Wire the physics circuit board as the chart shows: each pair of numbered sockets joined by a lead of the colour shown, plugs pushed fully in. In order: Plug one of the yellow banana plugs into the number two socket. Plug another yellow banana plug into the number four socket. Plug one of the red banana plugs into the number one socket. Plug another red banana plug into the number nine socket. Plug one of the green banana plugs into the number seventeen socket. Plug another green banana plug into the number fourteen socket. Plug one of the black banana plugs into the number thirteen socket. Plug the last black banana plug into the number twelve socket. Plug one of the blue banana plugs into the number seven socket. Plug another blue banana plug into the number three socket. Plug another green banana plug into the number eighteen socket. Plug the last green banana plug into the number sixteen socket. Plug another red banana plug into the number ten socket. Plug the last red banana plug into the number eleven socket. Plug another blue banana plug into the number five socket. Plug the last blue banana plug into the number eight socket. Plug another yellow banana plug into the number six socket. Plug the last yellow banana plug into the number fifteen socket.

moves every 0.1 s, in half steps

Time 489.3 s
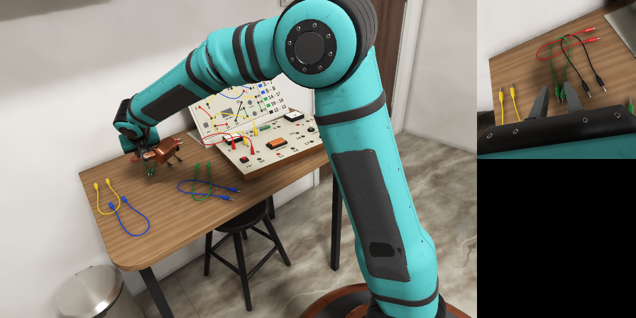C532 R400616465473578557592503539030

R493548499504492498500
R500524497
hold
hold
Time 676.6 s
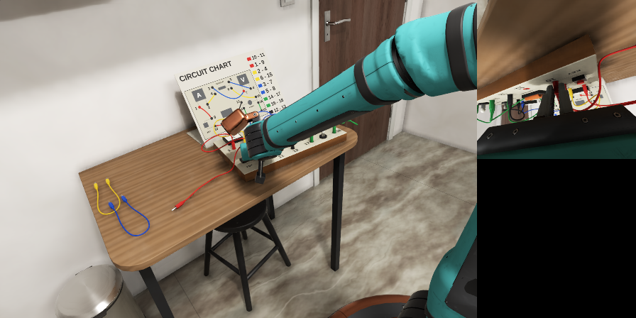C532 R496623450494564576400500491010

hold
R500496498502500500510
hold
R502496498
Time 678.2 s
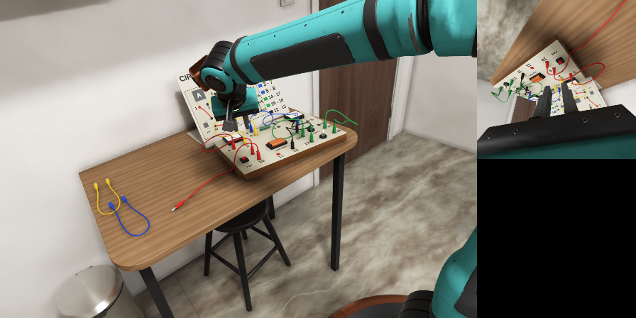C532 R486588435505588547400506498020

R460426486435488508500
R471442489457488509500
R484464494476492507500
hold
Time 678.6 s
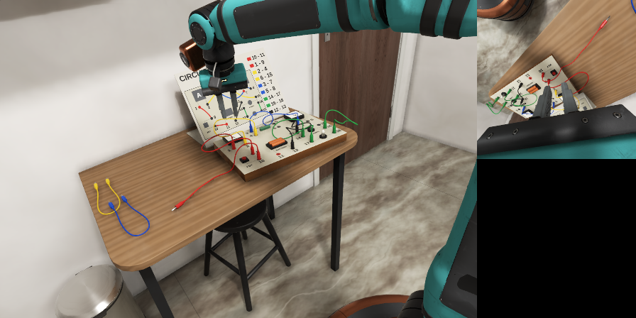C532 R480578433499598519400501491020

R499494498496500501500
hold
hold
R478508487496508501510
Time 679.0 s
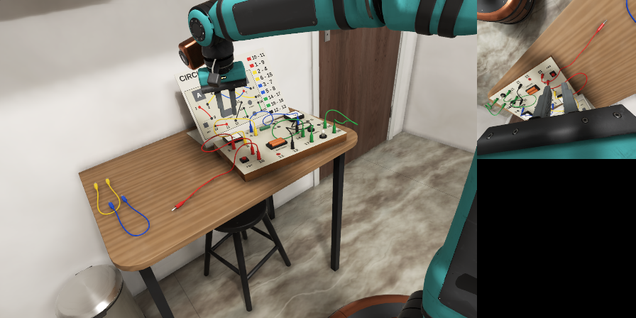C532 R480578433499598517400500491020

R454522476490516503500
R427544466480530504500
R415562460473542507500
R417588457463556509500
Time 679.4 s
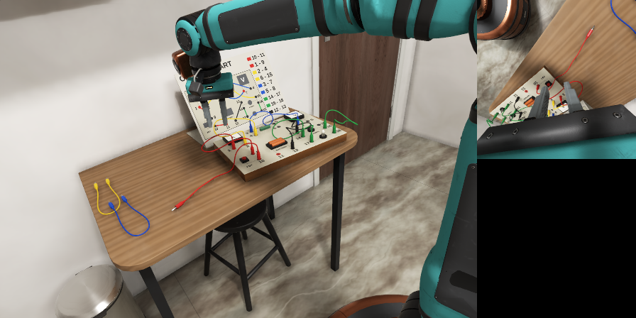C532 R469584428498600508400498506030

R424610460457562511500
R432624464457564512500
R440626468460560510500
R453608473469548509500
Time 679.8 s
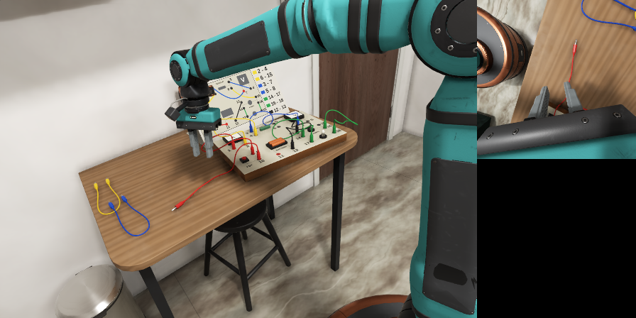C532 R457604422492599486409498541030

R464584481478532507500
R480548488489518504500
R493522493
hold
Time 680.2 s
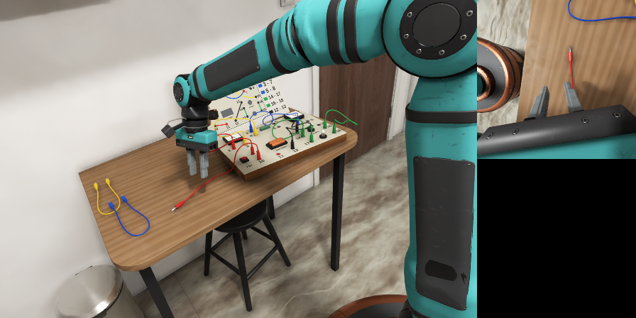C532 R452615420487597478416500554030

hold
hold
R476496491490504508500
R451496482477510517500
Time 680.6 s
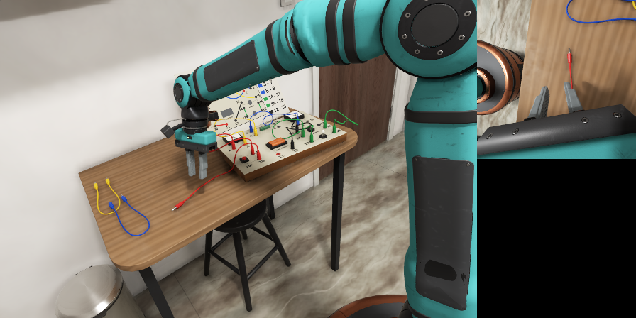C532 R450615419484596476417500555030

R426500474464516526500
R419504471457520534500
R430514476460518534500
R447528482465516529500
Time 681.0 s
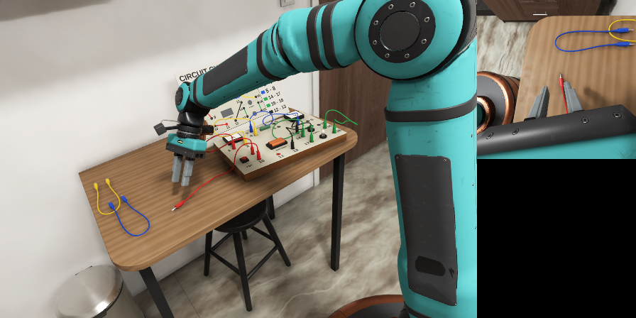C532 R437617415465584458423500563030

R470542488475512520500
R486550493484508513500
R497538497
R501518497
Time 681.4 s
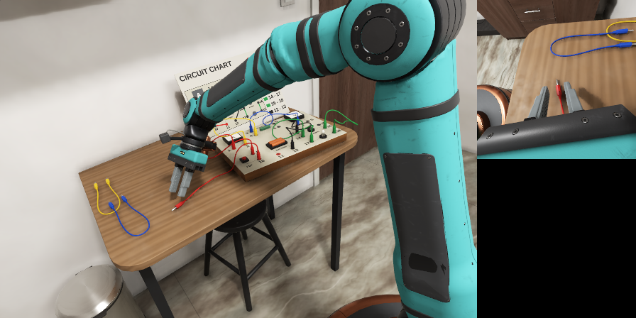C532 R434625414457577452426500567030

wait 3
R502498499
hold
hold
R502498499
hold
hold
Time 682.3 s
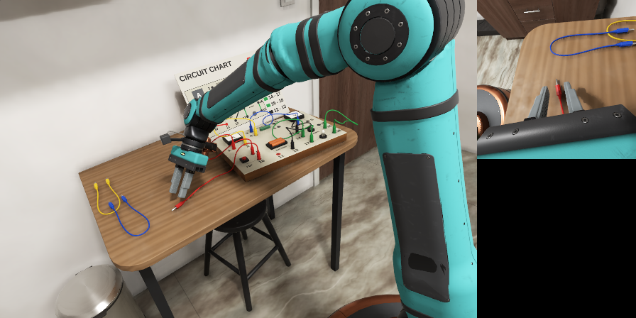C532 R434625414457577452426500567030

R501518497500500500493
R501536497
R501548497
R502542499
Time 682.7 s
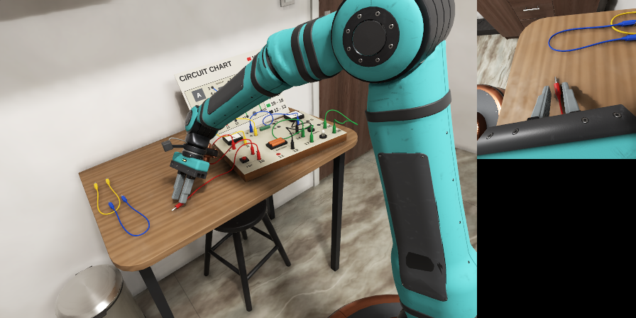C532 R434630414457577452426501567023

R502524499
R502510499
R502502499502500499500
R502498499502500499477
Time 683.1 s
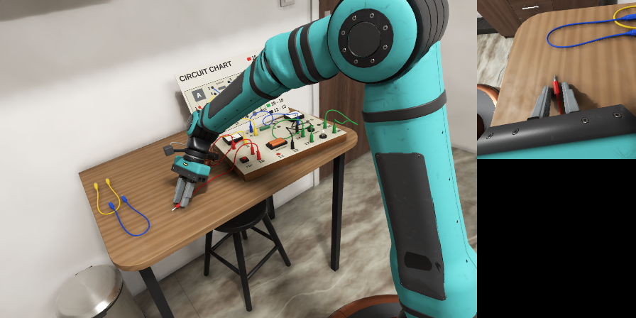C532 R434634414457577452426500567023

hold
hold
hold
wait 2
R504468498502498504500
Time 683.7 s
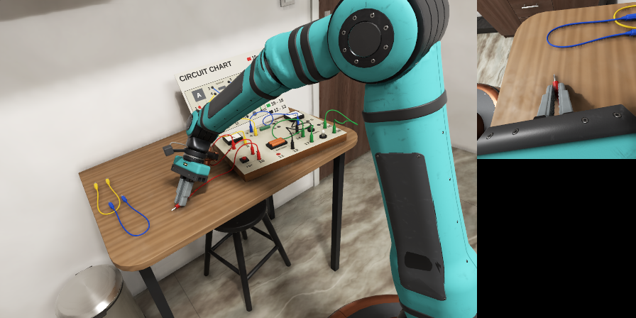C532 R434634414458577453426500567009

R507438501505496506500
R522400509521490521500
R539378518538482535500
R553368526552474545500
